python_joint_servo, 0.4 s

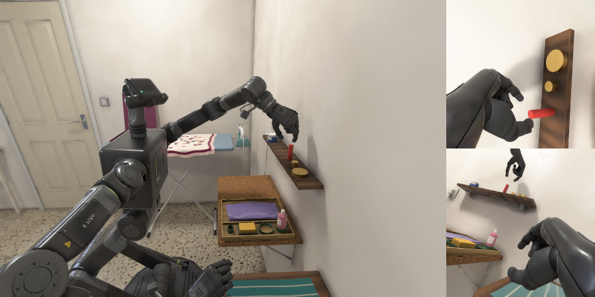R joints 48 96 -100 109 -128 -62 -157, 346 -347 78, 59 64 -49, 49 19 85, 21, tips 15 22 124, 15 72 125, 6 43 74, -10 40 66, -21 39 60. L joints 122 -1 -83 57 75 -79 6, 600 -69 402, 35 35 -87, -71 71 0, 20, tips 15 -22 124, 15 -71 125, 7 -43 74, -10 -40 66, -21 -39 60. Torso joints 246. Base. Camera 339 -771 643, 2 93 -36, 100 -3 -2
right.servo_j([0.839, 1.677, -1.737, 1.908, -2.238, -1.083, -2.749])
right.gripper.move(0.021)
right.move_thumb(0.015, 0.022, 0.124)
right.move_index(0.015, 0.072, 0.125)
right.move_middle(0.006, 0.043, 0.074)
right.move_ring(-0.010, 0.040, 0.066)
right.move_little(-0.021, 0.039, 0.060)
left.servo_j([2.124, -0.026, -1.442, 0.997, 1.307, -1.383, 0.102])
left.gripper.move(0.020)
left.move_thumb(0.015, -0.022, 0.124)
left.move_index(0.015, -0.071, 0.125)
left.move_middle(0.007, -0.043, 0.074)
left.move_ring(-0.010, -0.040, 0.066)
left.move_little(-0.021, -0.039, 0.060)
torso.move(0.246)
base.move(0.000, 0.000, 0.000)

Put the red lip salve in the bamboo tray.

right.servo_j([0.840, 1.679, -1.736, 1.910, -2.238, -1.082, -2.748])
right.move_thumb(0.015, 0.021, 0.124)
right.move_ring(-0.010, 0.040, 0.065)
left.servo_j([2.130, -0.032, -1.458, 0.970, 1.320, -1.361, 0.077])
left.move_thumb(0.015, -0.021, 0.124)
left.move_ring(-0.010, -0.040, 0.067)
